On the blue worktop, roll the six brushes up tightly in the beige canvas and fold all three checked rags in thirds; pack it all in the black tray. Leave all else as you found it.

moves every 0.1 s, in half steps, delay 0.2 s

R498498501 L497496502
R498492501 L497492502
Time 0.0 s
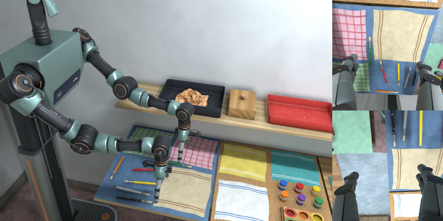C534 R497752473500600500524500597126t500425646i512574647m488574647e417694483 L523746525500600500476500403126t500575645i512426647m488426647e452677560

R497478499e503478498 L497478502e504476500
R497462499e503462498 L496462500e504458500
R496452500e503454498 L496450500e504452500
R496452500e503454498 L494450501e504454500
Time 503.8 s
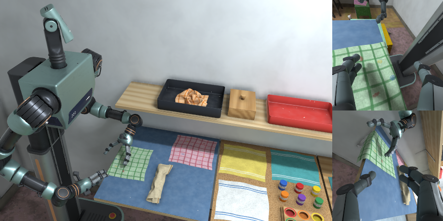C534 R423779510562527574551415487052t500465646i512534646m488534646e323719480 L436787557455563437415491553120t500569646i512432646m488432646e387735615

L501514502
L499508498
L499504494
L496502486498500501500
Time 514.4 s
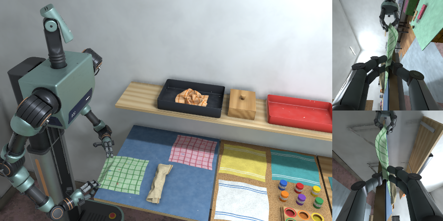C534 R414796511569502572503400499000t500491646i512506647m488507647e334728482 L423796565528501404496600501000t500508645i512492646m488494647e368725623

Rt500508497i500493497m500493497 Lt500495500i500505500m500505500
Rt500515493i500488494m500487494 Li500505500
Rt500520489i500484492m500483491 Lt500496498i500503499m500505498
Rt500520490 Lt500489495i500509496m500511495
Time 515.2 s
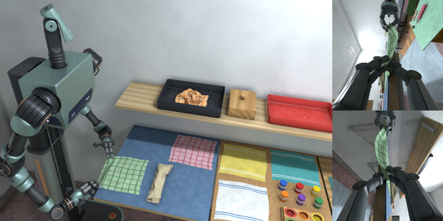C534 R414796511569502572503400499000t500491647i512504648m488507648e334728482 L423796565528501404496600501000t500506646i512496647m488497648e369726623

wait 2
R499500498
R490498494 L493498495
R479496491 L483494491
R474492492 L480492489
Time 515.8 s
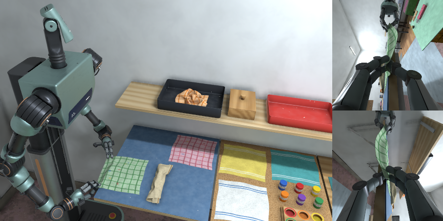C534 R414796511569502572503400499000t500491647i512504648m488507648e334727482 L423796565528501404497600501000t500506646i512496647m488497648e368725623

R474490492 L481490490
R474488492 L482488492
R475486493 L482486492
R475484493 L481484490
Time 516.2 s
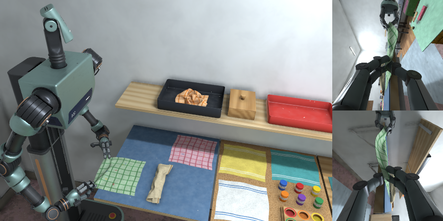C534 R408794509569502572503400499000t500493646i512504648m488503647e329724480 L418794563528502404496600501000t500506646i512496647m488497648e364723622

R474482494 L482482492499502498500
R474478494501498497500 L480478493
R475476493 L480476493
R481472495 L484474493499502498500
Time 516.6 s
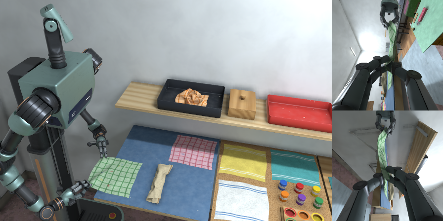C534 R402791508569502572503400499000t500493646i512504648m488503647e324720478 L414791561527501404497600500000t500506646i512496647m488497648e360720622

R486470496499498498500 L491470496
R494470497 L496468498499502498500
R498468497501498497500 L499466498499502498500
R499464498501498497500 L502464499501502497500
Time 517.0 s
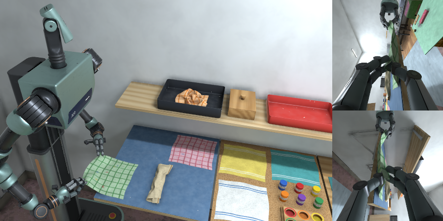C534 R398785507568501573502400500000t500493646i512504648m488503647e319716476 L411785560526500403498600500000t500506646i512496647m488497648e355716624

R500460500501498497500 L502460499501502497500
R500460500501498497500 L502460499498502497500
R499460498499498498500 L502460499498502497500
R501462497499498498500 L502462499499502498500
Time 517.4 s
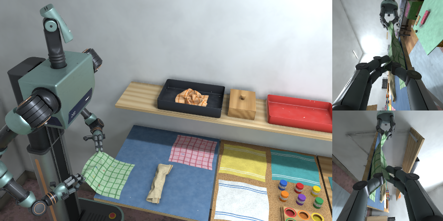C534 R398777507567500574500400500000t500493646i512504648m488503647e315711474 L411777560524500403500600500000t500506646i512496647m488497648e352711627

R502462499501498497500m500487494 L502464499499502498500
R503468501501498497500 L502468499499502498500
R503470501499498498500 L502470499499502498500
R503470498499498498500 L504472500499502498500
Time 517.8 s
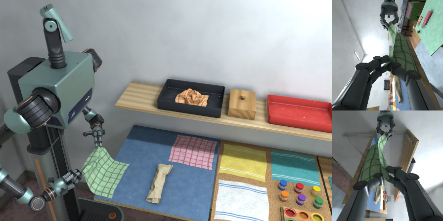C534 R398768507566499576498400500000t500493646i512504648m488503647e312706471 L411769560523499403502600500000t500506646i512496647m488497648e350706631

R503472498 L504472500
R506474499502496499500 L504472500500502500500
R506474499 L506474499500504500500
R506476499500498500500 L506478499
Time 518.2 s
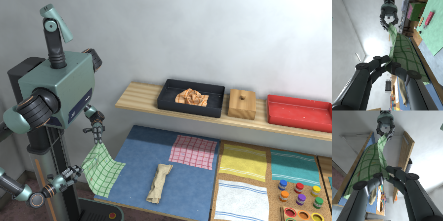C534 R398762507564499577497400501000t500493646i512504648m488502647e310702468 L411762559522499402503600499000t500506646i512496647m488497648e350703634

R506480499499498498500 L506480499499502498500
R506488499 L503486498
hold
L502498499
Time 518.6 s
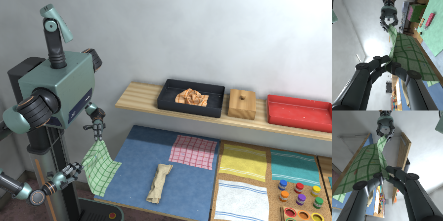C534 R399758506563498578496400501000t500493646i512504648m488502647e309700465 L412758559519498402504600499000t500506646i512496647m488497648e350701637

hold
L503500501
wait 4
R505508497500502504500 L506510499500498504500
R509518495502502511500 L511520498503498510500
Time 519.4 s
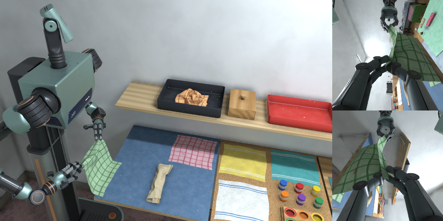C534 R399758506563498578496400501000t500493646i512504648m488502647e309701465 L412758559519498402504600499000t500506646i512496647m488497648e350701637

R511524496503502512500 L512522497504498511500
R512522497503504512500 L512522497503496512500
R512520497503504512500 L512522497503496512500
R514520496504504514500 L514520496504498514500
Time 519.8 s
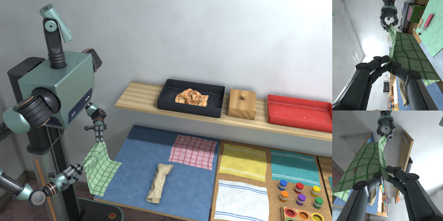C534 R401762506564501577503400499000t500493646i512504648m488502647e310703467 L414762559521501402497600501000t500506646i512496647m488497648e351704635

R516520495505502516500 L516518495505498516500
R517520497503502517500 L516520495505496516500
R519520496503504517500 L519520496506496518500
R520516495504504519500 L520518495506496518500
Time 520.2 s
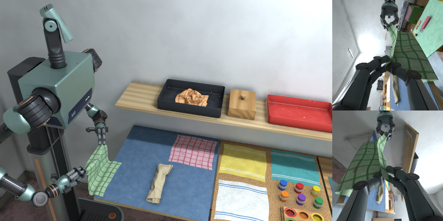C534 R404766505565506576514401497000t500493646i512504648m488502647e312705468 L417766558523506403486599503000t500506646i512496647m488498648e351706633

R520514495504502519500 L520514495506498518500
R520512495504502519500 L520512495507498519500
R520510495504504519500 L520510495506496518500
R520508495503504517500 L520508495505496516500
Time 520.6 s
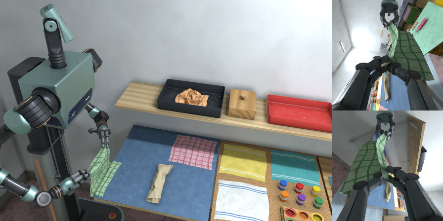C534 R408770504566513574527404493000t500493646i512504648m488502647e313707468 L421770557524513404473596506000t500506646i512496647m488498648e353708632

R519504496502502515500 L520504495505498516500
R519502496502502515500 L519502496505498513500
R514500496 L512500497503498510500
R505500497
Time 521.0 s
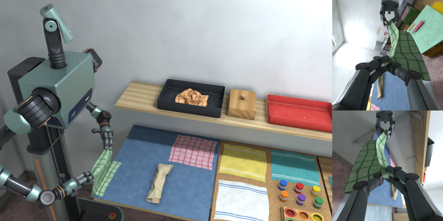C534 R412772503565520573538408491000t500493646i512504648m488502647e314709467 L425772556524520405462592509000t500505646i512496647m488498648e354710632

R500500500501500502500 L502500499500500500500
hold
hold
hold
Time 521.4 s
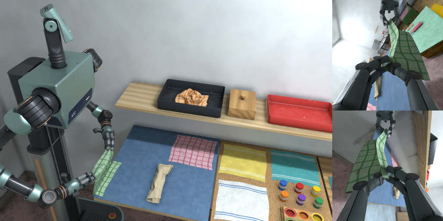C534 R413772503565521573541409490000t500493646i512504648m488502647e315709467 L426772556524521405459591510000t500505646i512496647m488498648e354710632

hold
hold
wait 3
R514500496501500502500 L512500497501500502500
R527500494502500503500 L524500493500502504500
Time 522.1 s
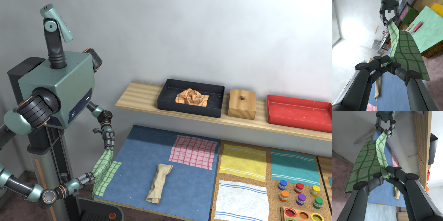C534 R413772503565521573541409490000t500493646i512504648m488502647e315709467 L426772556524521405459591510000t500505646i512496647m488498648e354710632

R530502492500500504500 L530502492500502504500
R530504492500500504500 L531504494501500506500
R528504493501500506500 L528504493
R527506494501500506500 L528504493503500505500
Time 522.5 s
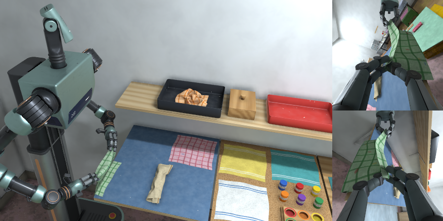C534 R418773501564522573543411489000t500493646i512504648m488502647e318712467 L431773555522522405456589511000t500505646i512496647m488498648e358713632

R527508494501500506500 L527508494501500506500
R527508494501500506500 L527510494501500506500
R522510494 L520512495
R516512495501500502500 L514512496501500502500
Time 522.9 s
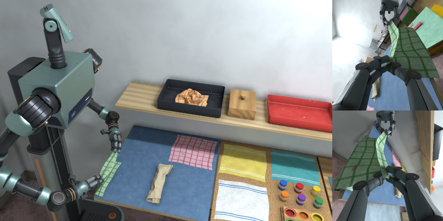C534 R424774500563525574548413488000t500493646i512504648m488502647e322716466 L437775553521524405453587512000t500505646i512496647m488498647e362718630

R508516498 L508514498
R504516500 L506516499
R503518501499500498500 L502518499499500498500
R501518502498500497500 L502518499
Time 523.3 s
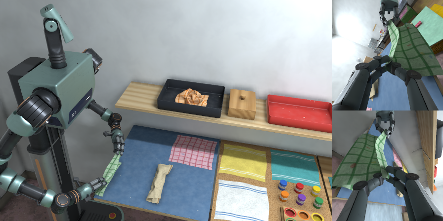C534 R426778499563525574548413488000t500493646i512504648m488502647e325719468 L439778553521525405452587512000t500505646i512496647m488498647e364720628

R496518500498500497500 L498518501500500496500
R491518501499500494500 L492516502499500494500
R488518503498500492500 L486518504498498492500
R484516505497500490500 L484518505498498489500
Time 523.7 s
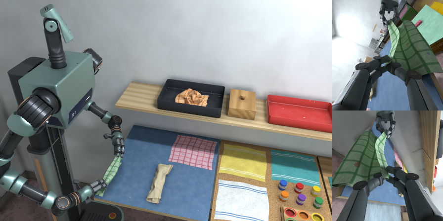C534 R426782500564523573545411489000t500493646i512504648m488502647e326721469 L439782553522523405455588511000t500505646i512496647m488498648e364722626

R488508503499500494500 L489510504
hold
hold
hold
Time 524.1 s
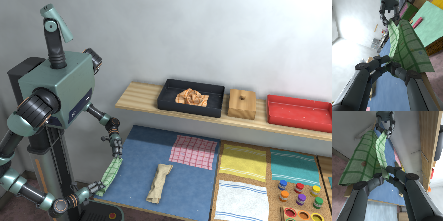C534 R423784500565521573541409490000t500493646i512504648m488502647e326721471 L436784553524521405459591510000t500505646i512496647m488498648e363722625

hold
hold
R492506502499500494500 L491506501498500492500
R482514506496500486500 L481512504496500486500
R478516506495500484500 L478514506496502486500
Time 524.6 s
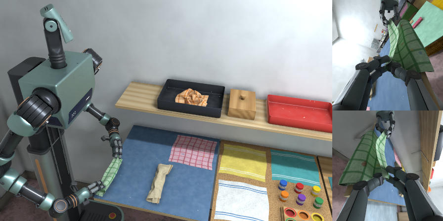C534 R423784500565521573541409490000t500493646i512504648m488502647e326721471 L436784553524521405460591510000t500505646i512496647m488498648e363722624

R480514505495500484500 L480514505496502486500
R480514505497500483500 L481514504494500482500
R481514504497500483500 L480514505496500481500
R482514506494498482500 L480514505497500483500
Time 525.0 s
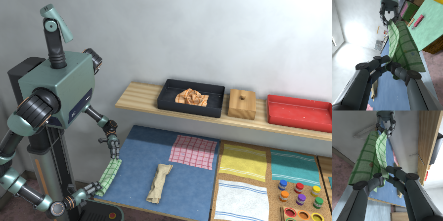C534 R419787501567515573529405493000t500493646i512504648m488502647e326722473 L432787554525515404471595507000t500505646i512496647m488498648e363722623

R482512506494498482500 L482512506495500484500
R484510505495500484500 L486510504495500484500
R488508503496502486500 L488510503495500484500
R488508503497500488500 L488508503496500486500
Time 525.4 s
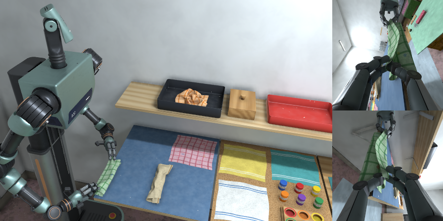C534 R414790502568509573516401496000t500493646i512504648m488502646e328723475 L427790556527508404483599504000t500505646i512496647m488498648e363723621

R489508502497500488500 L489506504497500488500
R494504501 L494504501
hold
hold
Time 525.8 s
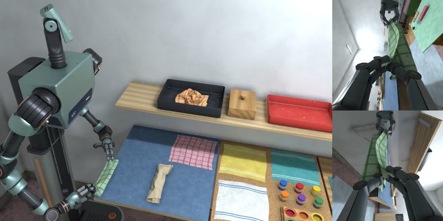C534 R412792503569504572507400498000t500493646i512504648m488502646e329724476 L425792556528503404493600502000t500505646i512496647m488498648e364724620

hold
hold
hold
hold
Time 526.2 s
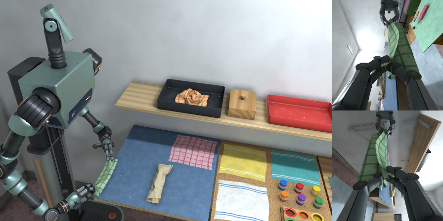C534 R412792503569504572507400498000t500493646i512504648m488502646e329724476 L425792556528503404493600502000t500505646i512496647m488498648e364725619

hold
hold
hold
hold
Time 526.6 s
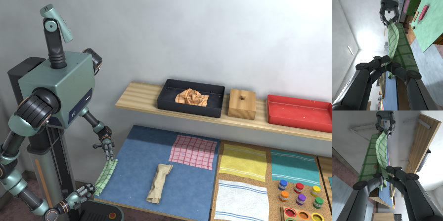C534 R412792503569504572507400498000t500493646i512504648m488502646e329724476 L425792556528503404493600502000t500505646i512496647m488498648e364724620

hold
hold
hold
L503498501
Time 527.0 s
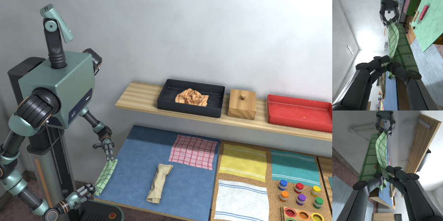C534 R412792503569504572507400498000t500493646i512504648m488502646e329724476 L425792556528503404493600502000t500505646i512496647m488498648e364724620

R506492499 L506492499
R512484497 L512484497
R516478495 L514478496
R516474495 L514474496
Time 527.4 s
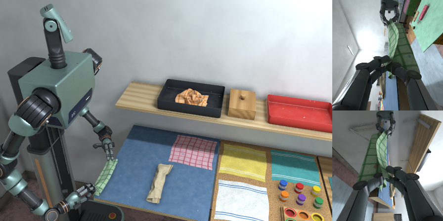C534 R413791503569504572507400498000t500493646i512504648m488502646e329724475 L426791556528503404493600502000t500505646i512496647m488498648e364724620

R514470496 L514470496
R512468497 L514468496
R512462497501500497500 L512462497499500498500
R511456498500500496500 L511456498498500497500
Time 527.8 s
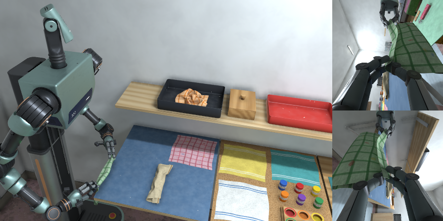C534 R416785502569504572507400499000t500493646i512504648m488502646e326722474 L429785555528504404493600502000t500505646i512496647m488498648e362722622

R511452498500500496500 L512452497499500494500
R511446498499500494500 L510446497499500494500
R510444497498500492500 L510444497498500492500
R510442497498500492500 L510442497498500492500
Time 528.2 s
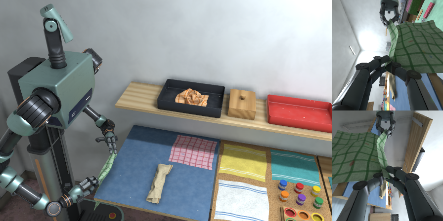C534 R418775502569502572504400499000t500493646i512504648m488501646e322718472 L431775555528502404496600501000t500505646i512496647m488498648e359718626

R512440497499500491500 L512440497498500492500
R512438497499500491500 L512438497495500491500
R512438497498500489500 L512438497497500490500
R512438497498500489500 L512438497497500490500
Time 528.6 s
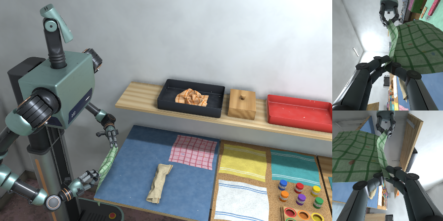C534 R420762501569499572498400501000t500493646i512504648m488501646e318713467 L433762554527499404502600500000t500505646i512496647m488498648e358714631

R512442497498500489500 L512442497497498490500
R510448497498502492500 L510448497498498492500
R510456497499502494500 L510456497499500494500
R510462497500500496500 L511462498497500495500
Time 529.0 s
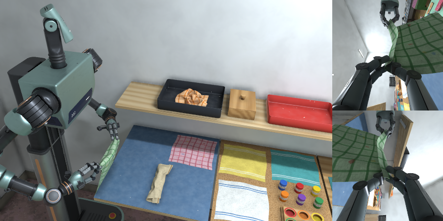C534 R423749500569495572491400502000t500493646i512504648m488501646e316708461 L436750553528495404509600498000t500505646i512496647m488498648e357710636

R511468498500500496500 L511468498497500495500
R509472499500500496500 L508472498
R508474498 L508474498499500498500
R506480499 L506480499499500498500
